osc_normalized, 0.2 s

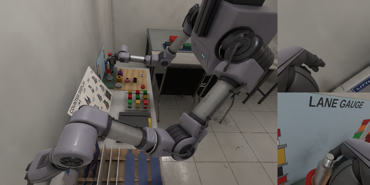R 584 -416 959, 25 24 -94, 63 -78 -3, 29, tips 14 14 125, 23 72 126, 5 45 63, -12 43 56, -28 39 51. L 615 441 1146, 0 -2 -100, -100 1 0, 96, tips 15 12 123, 26 -105 124, 5 -106 125, -16 -106 122, -40 -102 103. Base. Camera 402 605 1633, -7 -73 -68, -100 3 7

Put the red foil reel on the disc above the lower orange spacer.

[0.000, 0.000, -0.219, 0.000, 0.000, 0.000, 0.72, 0.000, 0.000, 0.000, 0.000, 0.000, 0.000, 0.000, 0.000, 0.000, 0.000, 0.000, 0.000, 0.000, 0.000, 0.000, 0.000, 0.000, 0.000, 0.000, 0.000, 0.000, -1.00, 0.000, 0.000, 0.000, 0.000, 0.000, 0.000, 0.000, 0.000, 0.000, 0.000, 0.000, 0.000, 0.000, 0.000, 0.000, 0.000, 0.000, 0.000]
